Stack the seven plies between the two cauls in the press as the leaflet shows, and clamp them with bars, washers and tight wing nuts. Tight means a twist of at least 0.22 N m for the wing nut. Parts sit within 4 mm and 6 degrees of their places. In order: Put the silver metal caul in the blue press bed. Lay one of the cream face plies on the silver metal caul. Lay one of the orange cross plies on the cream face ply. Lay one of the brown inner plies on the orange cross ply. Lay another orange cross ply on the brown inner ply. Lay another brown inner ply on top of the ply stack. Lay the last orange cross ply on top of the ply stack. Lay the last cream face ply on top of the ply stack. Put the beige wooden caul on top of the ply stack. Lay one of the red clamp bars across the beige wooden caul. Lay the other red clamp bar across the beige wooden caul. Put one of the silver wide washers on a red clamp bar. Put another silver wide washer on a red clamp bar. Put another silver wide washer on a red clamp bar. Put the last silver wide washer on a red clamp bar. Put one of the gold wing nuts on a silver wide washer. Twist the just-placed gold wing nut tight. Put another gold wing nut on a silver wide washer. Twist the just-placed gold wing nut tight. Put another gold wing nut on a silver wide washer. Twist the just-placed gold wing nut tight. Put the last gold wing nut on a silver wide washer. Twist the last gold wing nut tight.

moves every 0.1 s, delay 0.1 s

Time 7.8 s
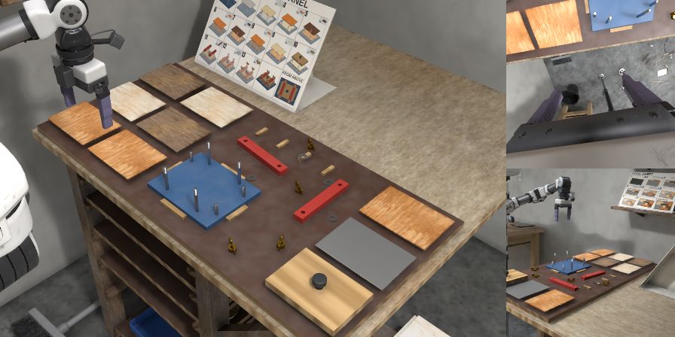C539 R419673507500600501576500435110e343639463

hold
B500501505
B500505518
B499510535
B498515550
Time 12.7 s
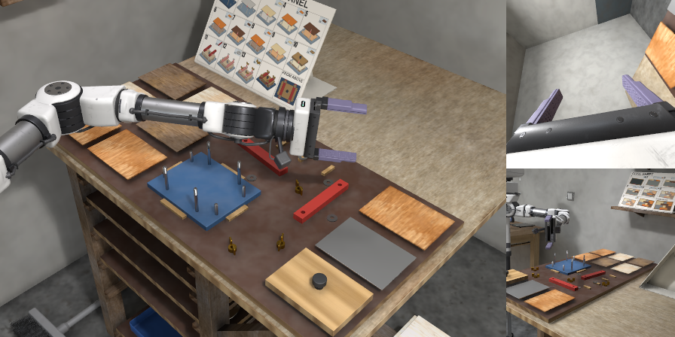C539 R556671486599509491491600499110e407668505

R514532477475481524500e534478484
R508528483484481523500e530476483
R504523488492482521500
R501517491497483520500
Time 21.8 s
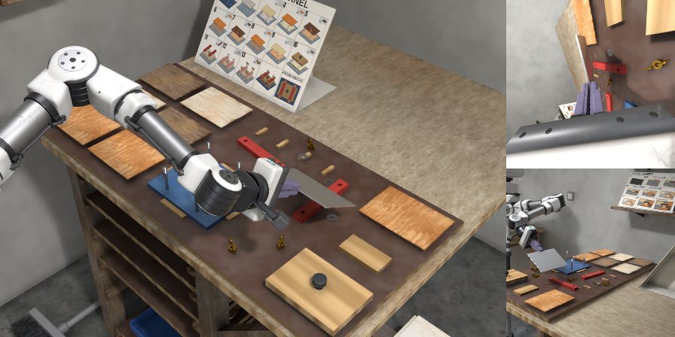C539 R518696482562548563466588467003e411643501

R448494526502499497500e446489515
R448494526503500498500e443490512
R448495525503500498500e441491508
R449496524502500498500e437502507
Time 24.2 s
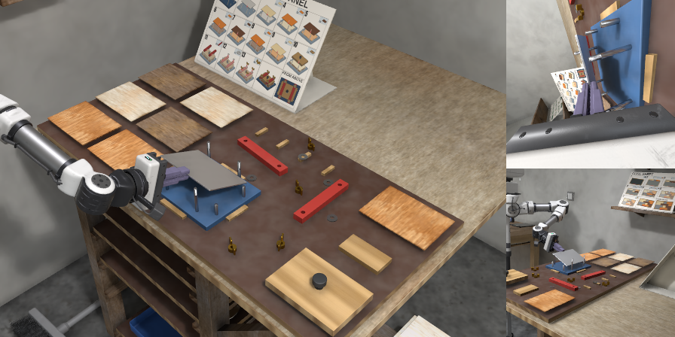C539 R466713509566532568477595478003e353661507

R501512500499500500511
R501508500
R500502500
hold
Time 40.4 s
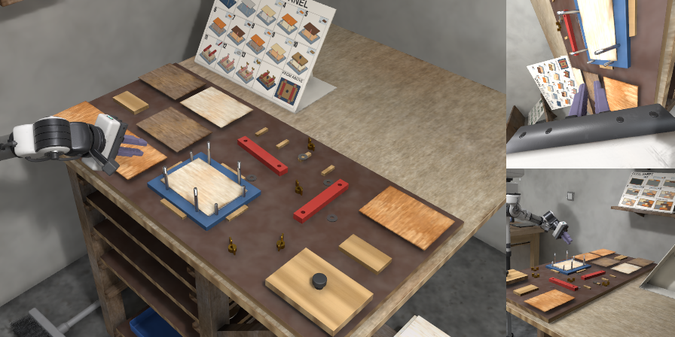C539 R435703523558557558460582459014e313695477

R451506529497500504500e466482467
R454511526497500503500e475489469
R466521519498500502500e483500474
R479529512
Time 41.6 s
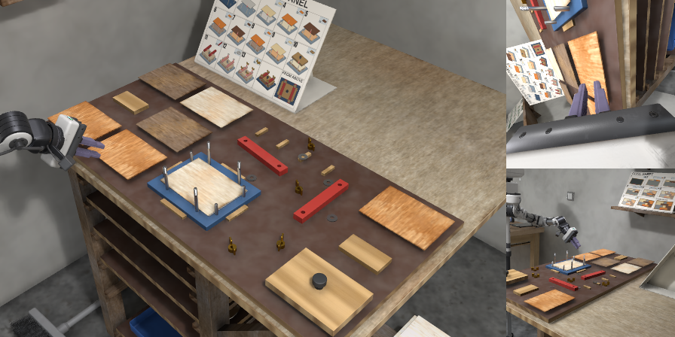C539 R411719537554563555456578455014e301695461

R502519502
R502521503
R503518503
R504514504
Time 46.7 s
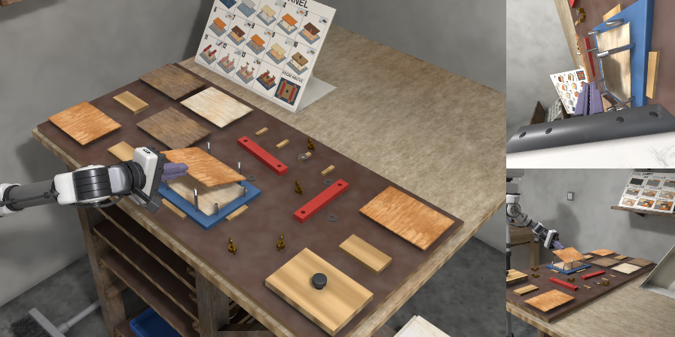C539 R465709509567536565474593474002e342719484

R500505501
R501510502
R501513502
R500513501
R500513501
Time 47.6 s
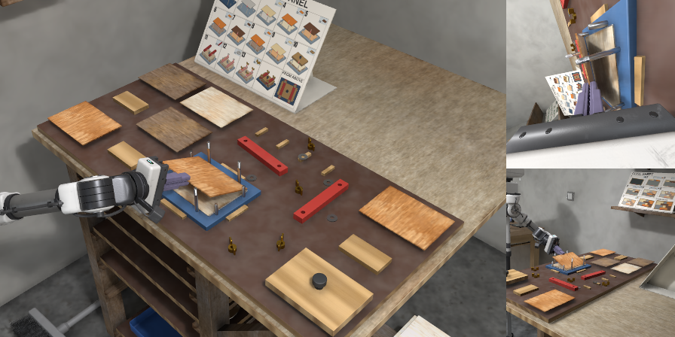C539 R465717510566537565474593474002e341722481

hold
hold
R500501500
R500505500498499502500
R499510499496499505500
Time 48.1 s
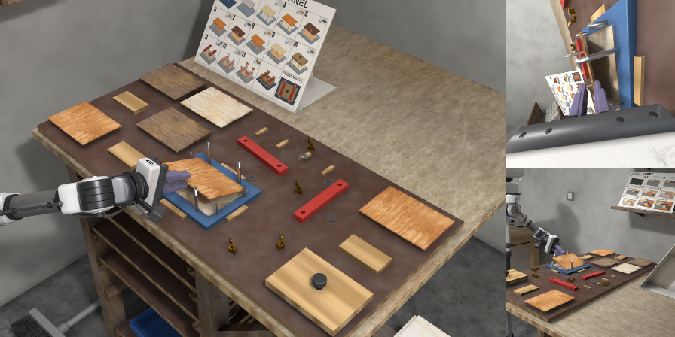C539 R465717510566537565474593474014e341722481

R499515498494499506500
R498518498494499507500
R496514497495499505500
R495508495497500503500
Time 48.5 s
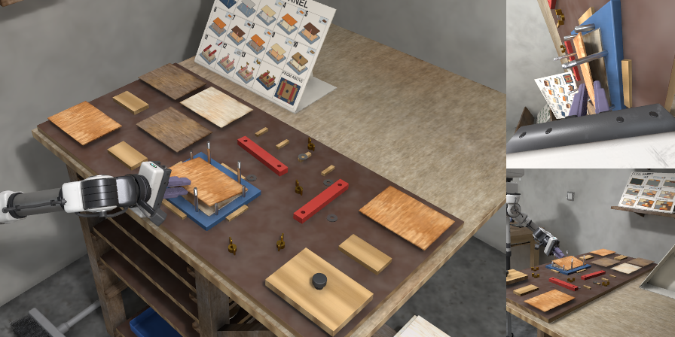C539 R465723509562546563467589467014e342721483

R494502494
R494498494
R496494496
R499492498
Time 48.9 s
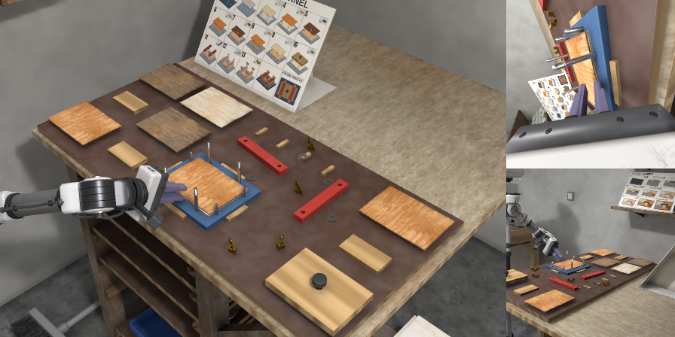C539 R462724507561550562465587465014e341721482

R500494500
R500497500
hold
hold
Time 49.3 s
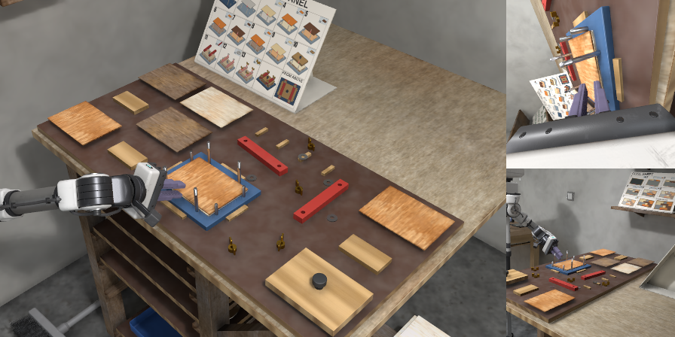C539 R462722507561550562465587465014e341720483

R501493501
R501484501
R501471502
R501463504
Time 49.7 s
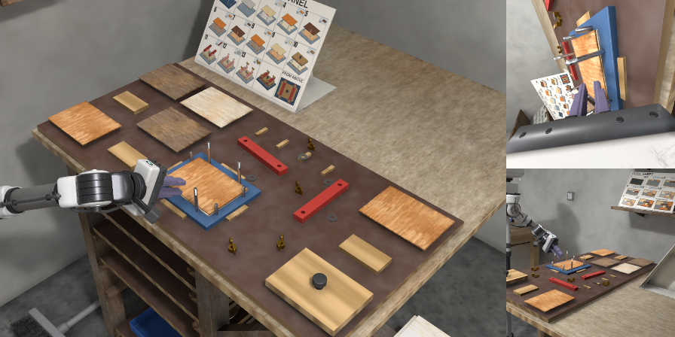C539 R462719507561550562465587465014e342719484

R498464511500500501500
R494472520499500501500
R487484533498500502500
R481495543498500502500
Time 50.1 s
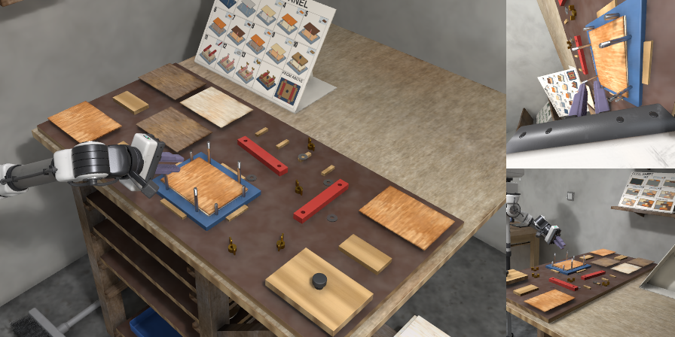C539 R461704513561551561464586464014e343711491

R478500548497500502500
R478501549497500503500
R478501549497500503500
R478501549498500503500
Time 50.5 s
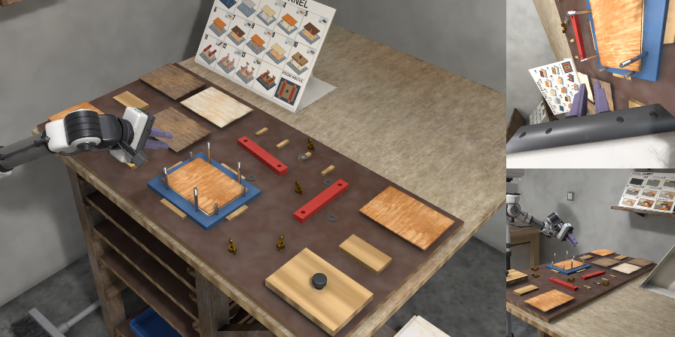C539 R452704533558556559460583460014e334705489

R478501549498499502500
R478502548497500502500
R479508545497500503500
R481514540498500503500
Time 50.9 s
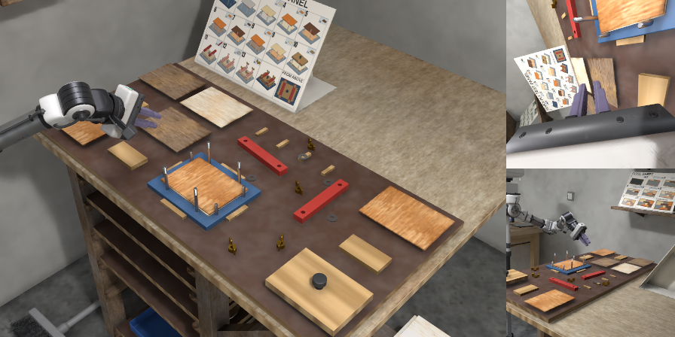C539 R442704553556561556458580457014e330700490

R488523528e498502498
R493529516e498509494
R497527506
R499520501
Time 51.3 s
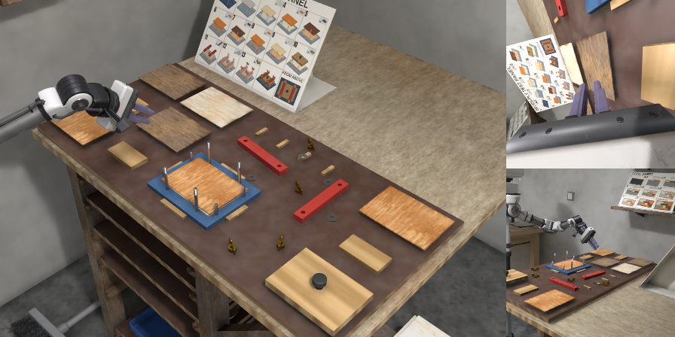C539 R438714563555563555456578456014e330703488

R500511500
hold
hold
hold
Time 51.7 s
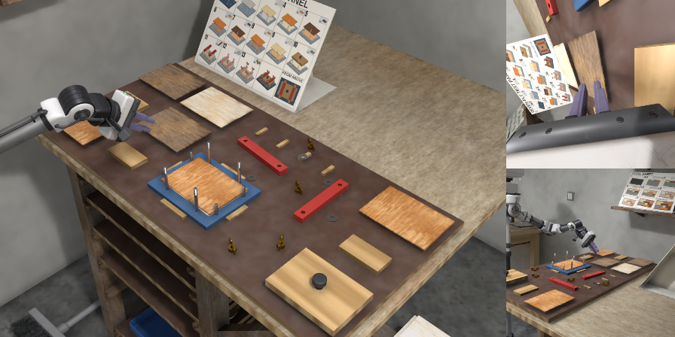C539 R437718564555562556456578456014e330705487

R500506500
R501513501
R502519502499500500500
R503520502
R504518503
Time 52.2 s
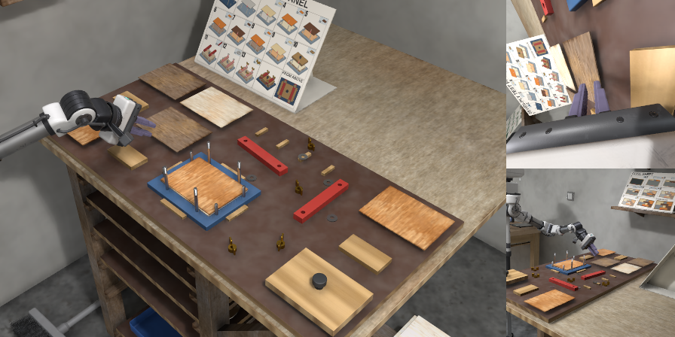C539 R438724564555563555456578455014e331708486

R505513504
R505508506
R505506506
R506503505
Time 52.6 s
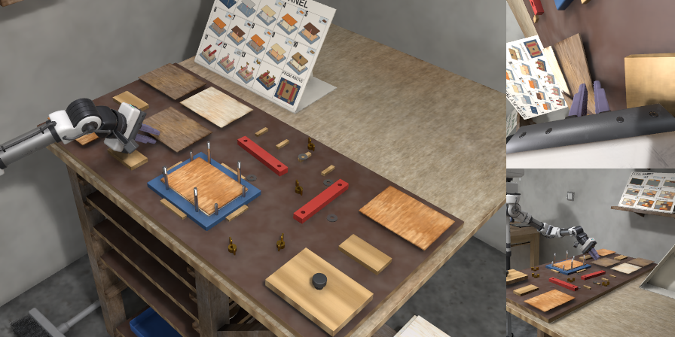C539 R440729566555563555456578455014e333709486

R505501505501500500500
R505498505503500498500
R504495504505500495500
R503492504507500493500
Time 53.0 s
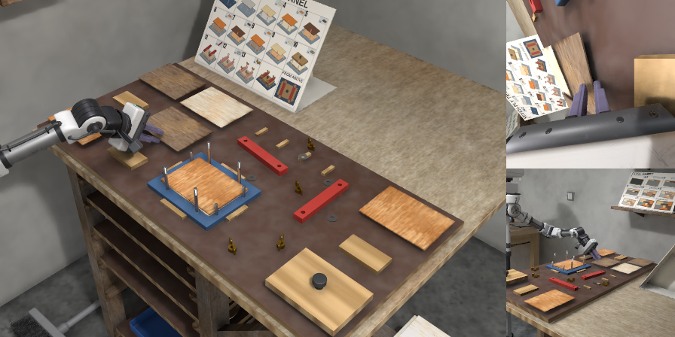C539 R442729568555562556456579457014e335710487

R503490503508500491500
R503489503509500490500
R503490503510500490500
R503491502509499491500
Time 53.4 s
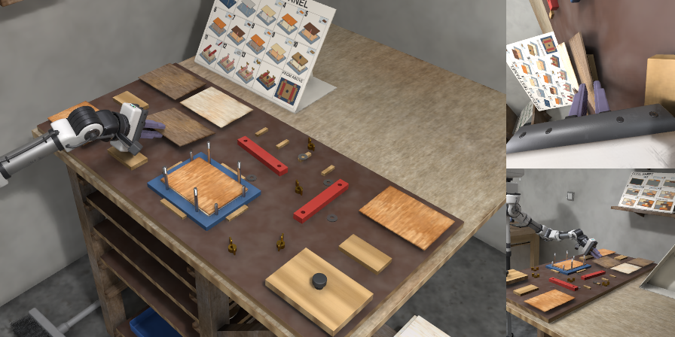C539 R443725570563546563468589467014e334718481

R502493502508499493500
R501495501505500496500
hold
hold
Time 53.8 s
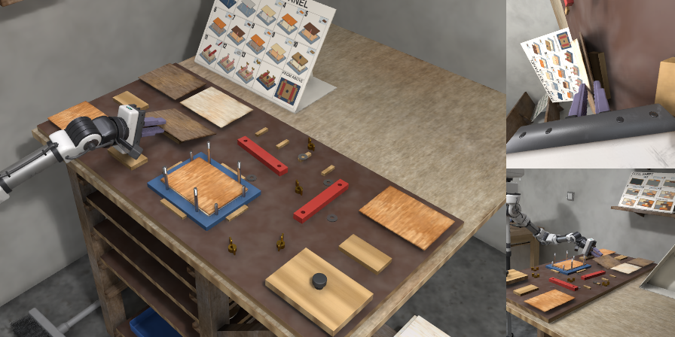C539 R444723570566534567476594476014e335722477

R500500500500500500487
hold
hold
hold
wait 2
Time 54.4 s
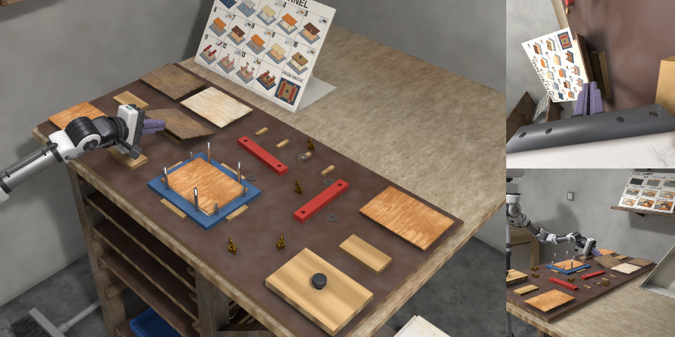C539 R444723570566534567476594476002e335722477

hold
hold
R501492497
R502482494
R504469488
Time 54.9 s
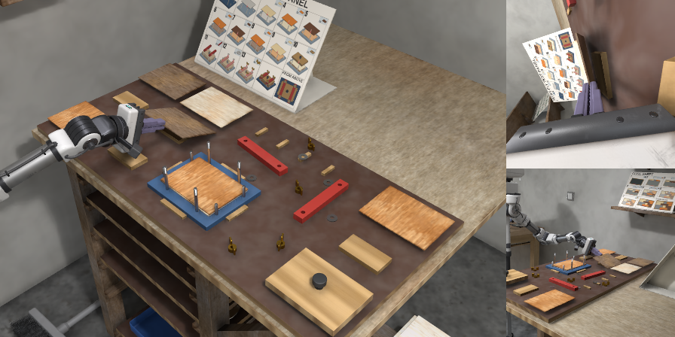C539 R444720569566534567476594476002e335722477

R506460482499500500500
R509459473499500501500
R511464464498500502500
R514472455497500502500
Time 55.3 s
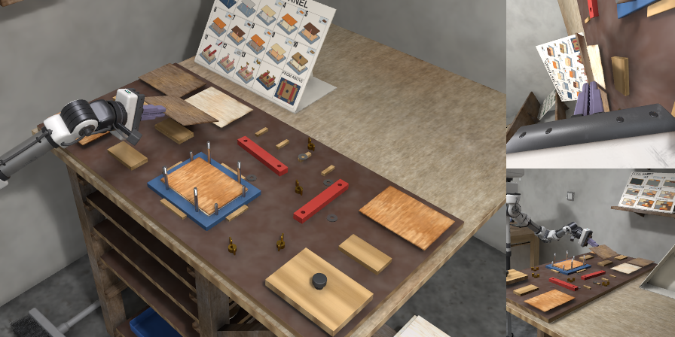C539 R448703558565536566474593474002e335717482

R516479449497500503500e506494509
R517484446497501503500
R517487446497501503500
R517491448497500503500
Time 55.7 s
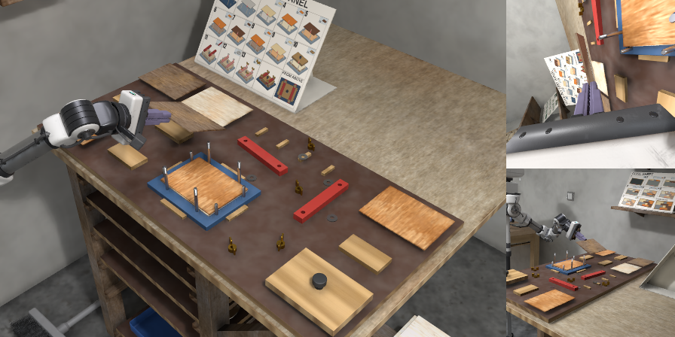C539 R454695536564542564471591470002e339715486

R516494450498500503500
R515497452
R514501455
R513507463500500499500
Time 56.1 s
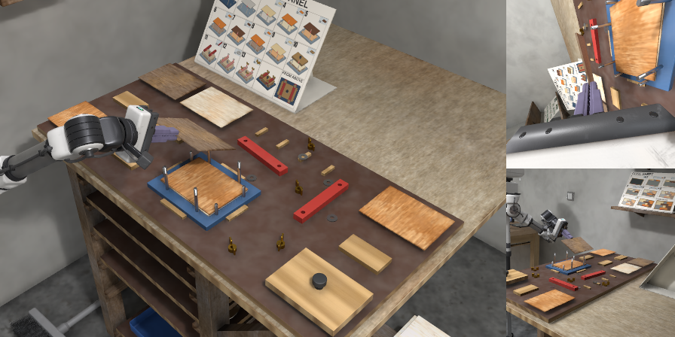C539 R461694516563544564468590469002e348716490

R510514473501500498500
R506524486502500497500
R503530496503500497500e486520478
R502528501503500497500e484516479
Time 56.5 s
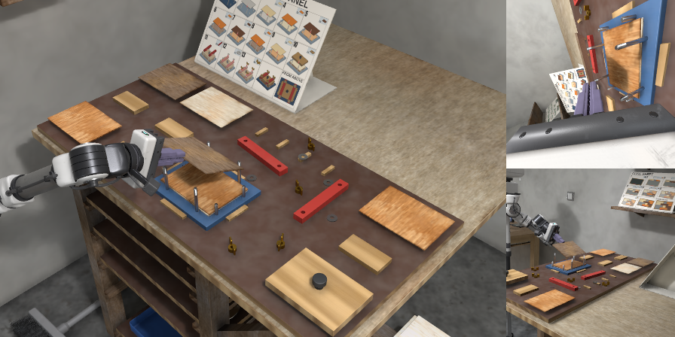C539 R464701509564541565471591471002e350721487

R501522500503500497500e487512483
R501512500e493507490
hold
R500501500
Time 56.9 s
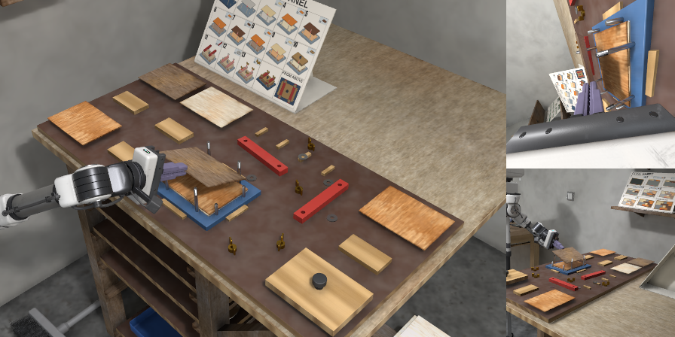C539 R464709509565537566474593474002e345726479

hold
hold
R501504501
R502508502
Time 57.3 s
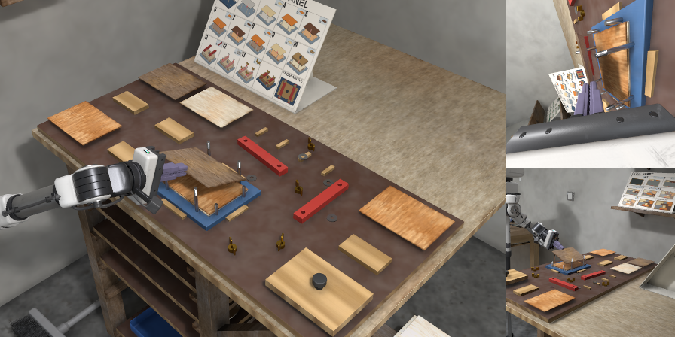C539 R464709509565537566474593474002e345726479

R502511502
R501513501
R500512501
R500510501500500500512
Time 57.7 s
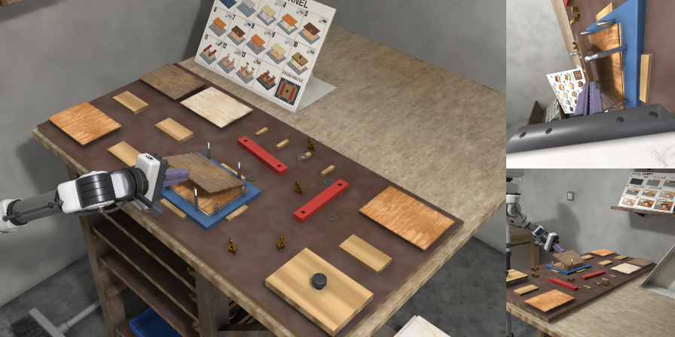C539 R465714510565537566474593474002e344727477

R500506501
hold
hold
R500501499
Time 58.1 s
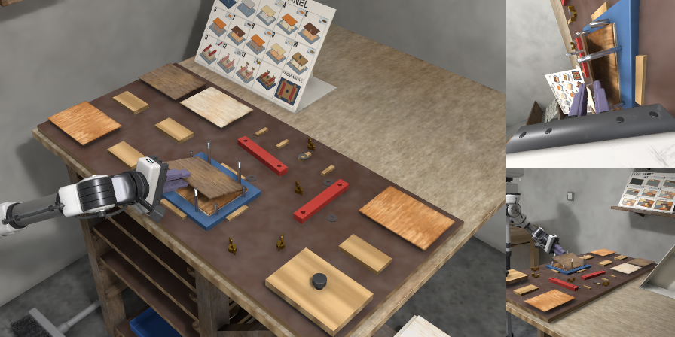C539 R465716510565537566474593474014e343728476

R500505499498500502500
R499510499496500504500
R499515499494500506500
R498518498494500507500
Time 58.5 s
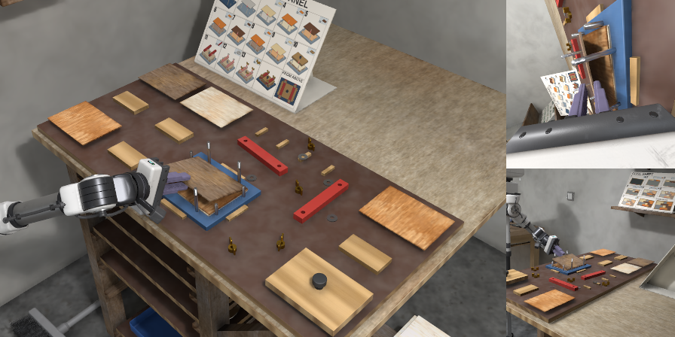C539 R465719510564542565471591470014e343728477

R497514497495500505500
R495508495497500503500
R494502494
R494499494
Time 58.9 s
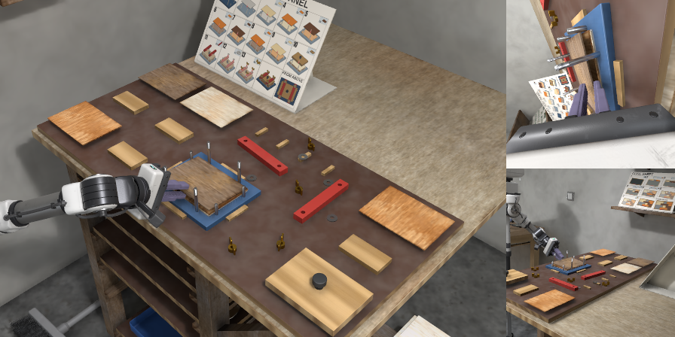C539 R463724508561550562465587465014e343727478

R496494496
R498491498
R500493500
hold
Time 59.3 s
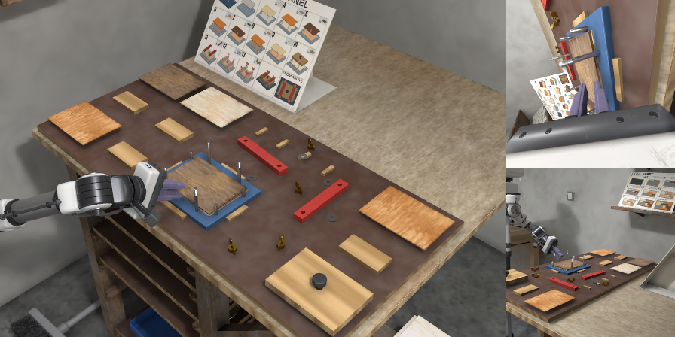C539 R462721506561550562465587465014e343726478

hold
hold
R500492500
R501482501
R501469502
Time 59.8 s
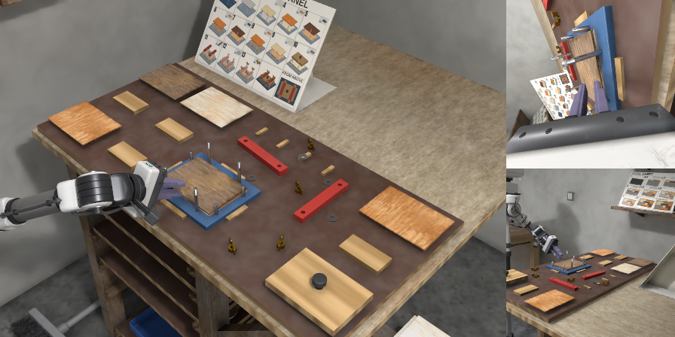C539 R462719507561550562465587465014e344725480

R500461505
R490466511500500501500
R478477519499500501500
R466489527498500501500
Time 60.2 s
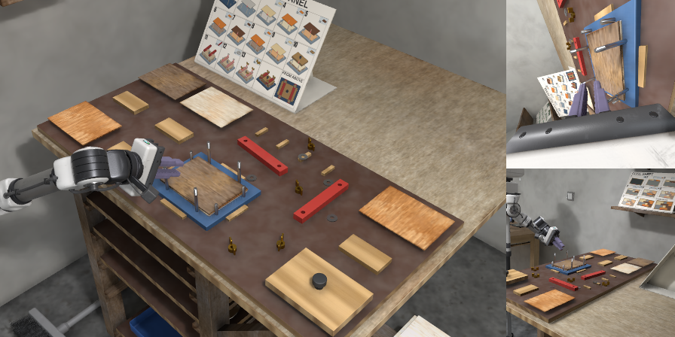C539 R461706509561550562464586465014e347720485

R458496532498500501500
R455500534499500502500
R454501534499500502500
R454501534498500502500
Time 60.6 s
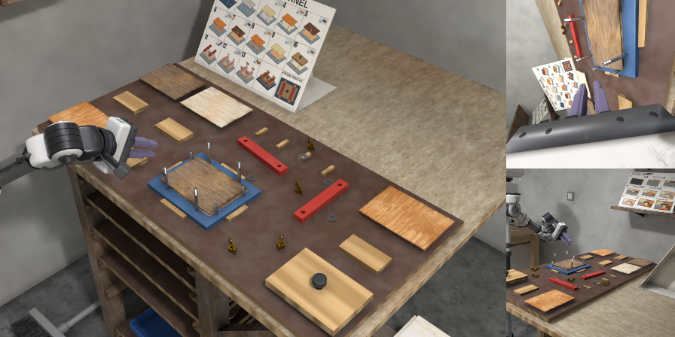C539 R444704521560553561463585463014e331717479

R454501534
R454501534498500501500
R454501535498500502500
R454501534498500502500
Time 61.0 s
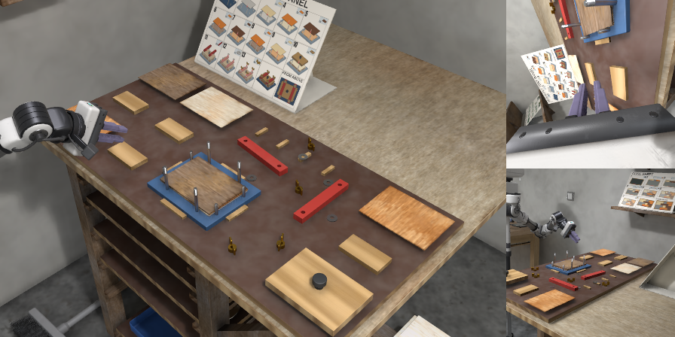C539 R422704537558556559461583460014e314711467

R454500534498499502500
R454500534
R454501534499500502500
R454502534498500502500
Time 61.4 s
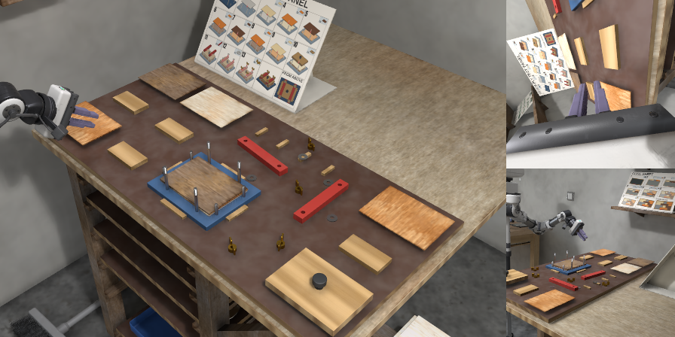C539 R403704551557559558459581458014e308706462

R454502534498500502500
R456506533498500502500
R460511530
R471522521
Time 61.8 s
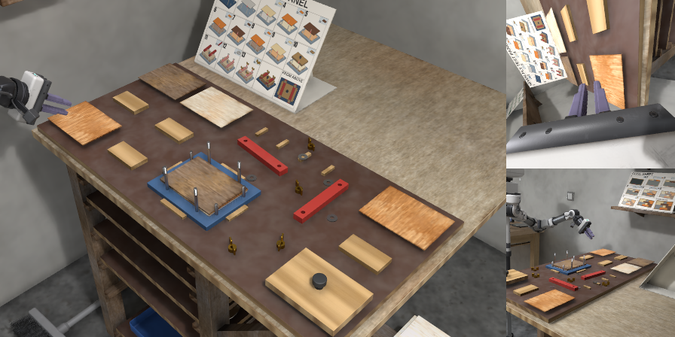C539 R384706565555562556456578456014e306703462

R482529513
R492528506500499501500e502510495
R497522502
R500512500
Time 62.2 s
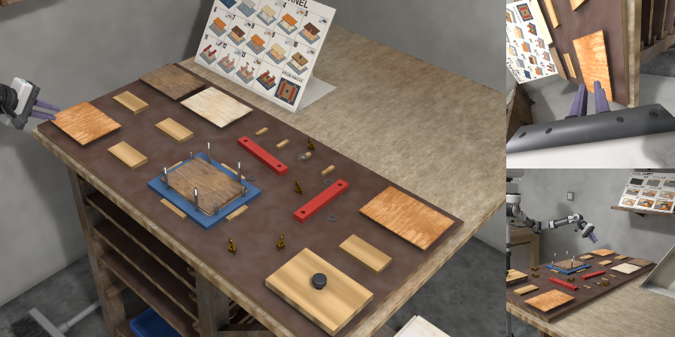C539 R377715570555563556456578456014e307707460

hold
hold
hold
R500506500
R501513501
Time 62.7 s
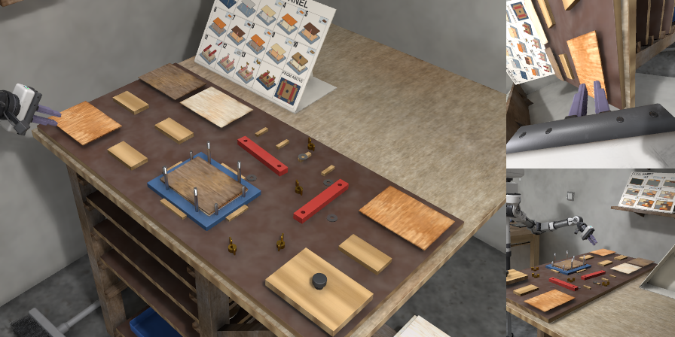C539 R377718570554563556456578455014e308709460

R502519502
R503521502
R504518503
R505513505500501500500
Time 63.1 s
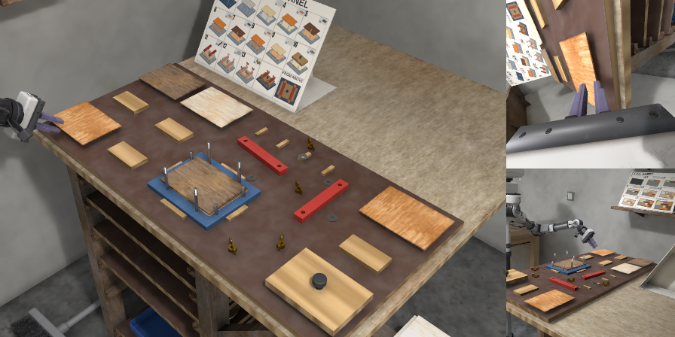C539 R378726571554563556456578455014e310713459

R505509505
R505506505
R506503505
R506501506
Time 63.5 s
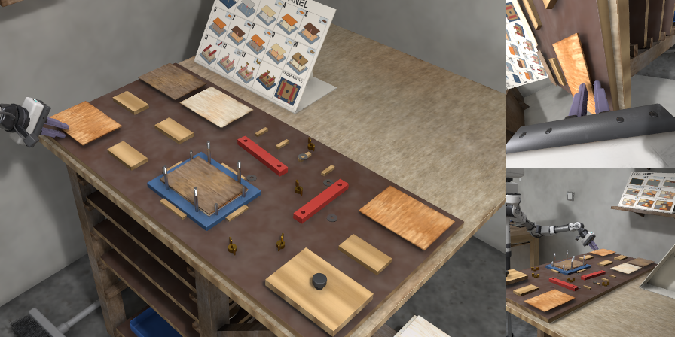C539 R380730573555563555455578456014e312713461

R505498505502499498500
R504495505504499495500
R503492504507500493500
R503490503509500491500e505513489
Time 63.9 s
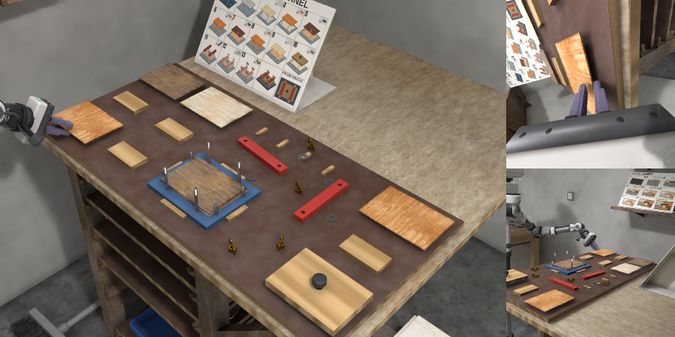C539 R382728575557558558459581458014e313716460

R503490503510500490500
R503490503510500490500
R503491503509500491500
R502493502507500493500
